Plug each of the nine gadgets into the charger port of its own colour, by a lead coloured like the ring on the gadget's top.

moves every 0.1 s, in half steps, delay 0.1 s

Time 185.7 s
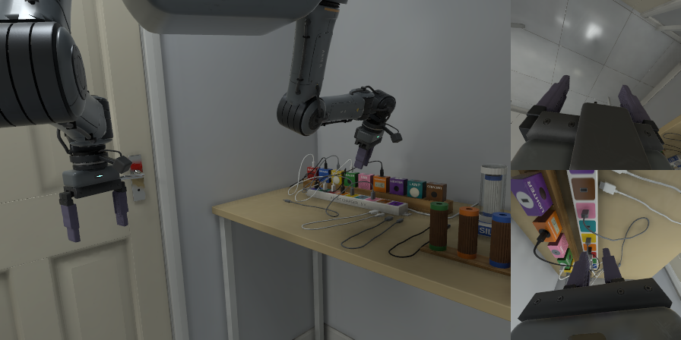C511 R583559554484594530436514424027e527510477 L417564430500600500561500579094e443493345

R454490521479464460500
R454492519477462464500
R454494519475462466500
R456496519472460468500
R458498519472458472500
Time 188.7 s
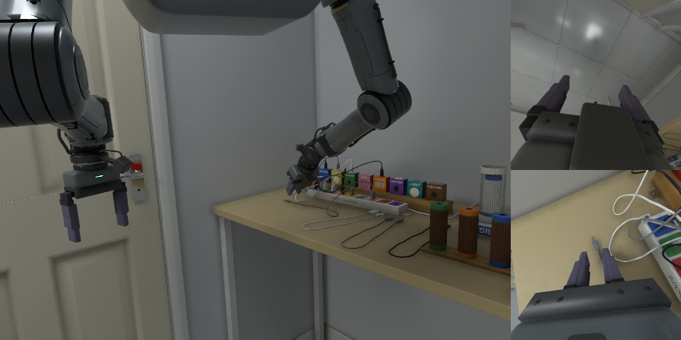C511 R529586577470574560589500545027e574508467 L417564430501600500561500579094e444493345

hold
hold
hold
R493510517
R485520533e477496542
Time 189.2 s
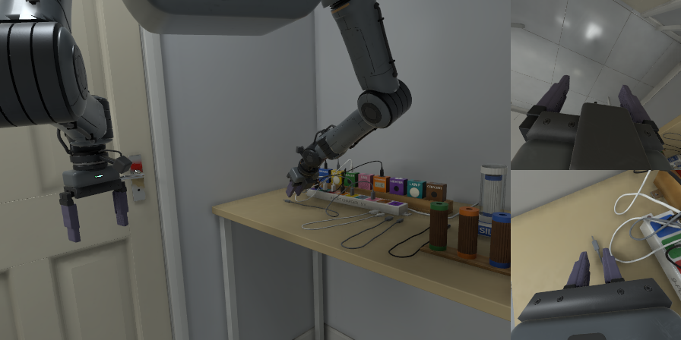C511 R529587578469573561589500546027e574507468 L417564430500600500561500579094e443493345

R481524535500500502500e478492548
R486524527e479494539
R493522515
R493516508
hold
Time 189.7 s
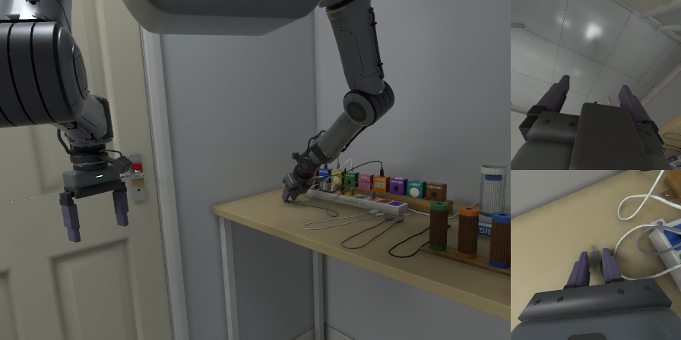C511 R525593585468573561589501546027e568506479 L417564430500600500561500579094e443493345

R500504500
hold
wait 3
R500500500500500500473
hold
hold
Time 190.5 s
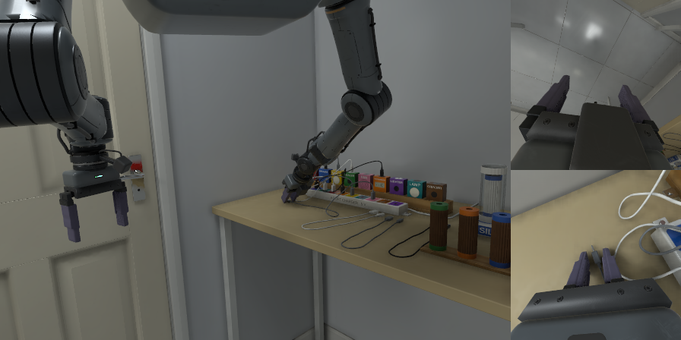C511 R525594585469573561589501546027e567506479 L417564430500600500561500579094e444493345

hold
hold
hold
hold
hold
R498472498
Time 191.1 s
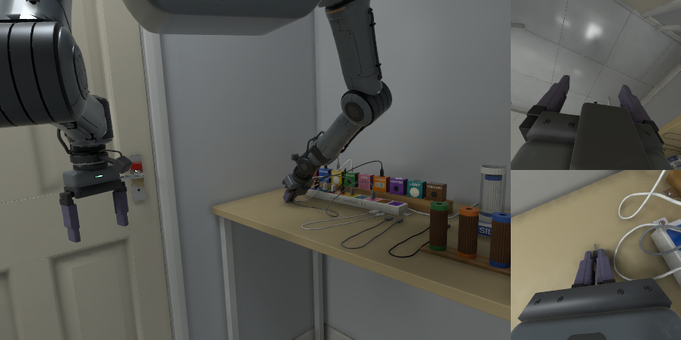C511 R525594585469573561589501546011e567506479 L417564430500600500561500579094e444493345

R496440494498502500500
R503416492492514503500
R508404495487528507500e523502468
R514406495483540509500e504506472
R520418496479546512500e489510481
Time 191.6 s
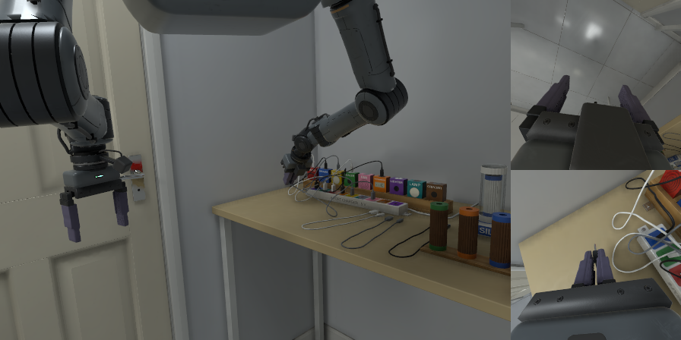C511 R526574583475576560595506532011e574506473 L417564430501600500561500579094e444493345

R528430498481550515500e479514488
R532440500483552517500e467516489
R534448499483552519500e456518493
R536454499484552521500e450518496
R538460499486552523500e444518498
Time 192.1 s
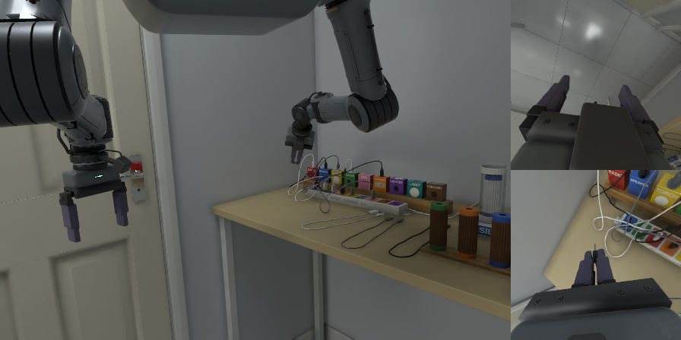C511 R534557583489584554596523483011e567509469 L417564430500600500561500579094e443493345

R540464501488550525500e436514501
R542470501488548527500
R544474499490548531500
R546478500489546533500
R546482500489544535500
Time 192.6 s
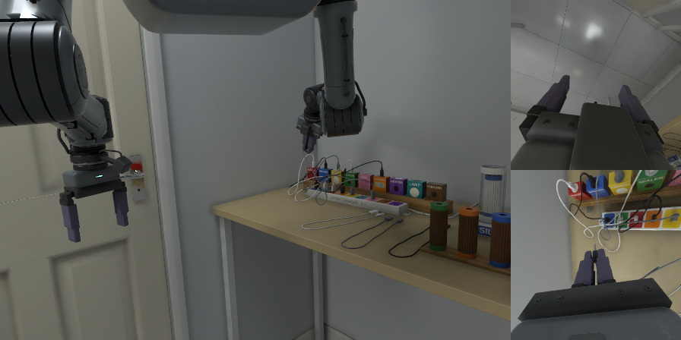C511 R546548583490587549568541440011e550513470 L417564430500600500561500579094e444493345

R546486500487542535500
R546490498487542537500
R548492500487540537500
R548492500487540539500
R550494498485538541500
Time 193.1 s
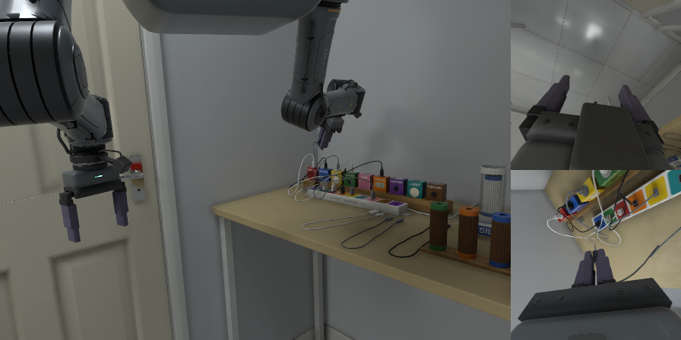C511 R559545582477587545522549416011e530508483 L417564430500600500561500579094e444493345

R550498498485536541500
R550500498483536541500
R550500498483536541500
R550502498481534543500
R552506498481532543500
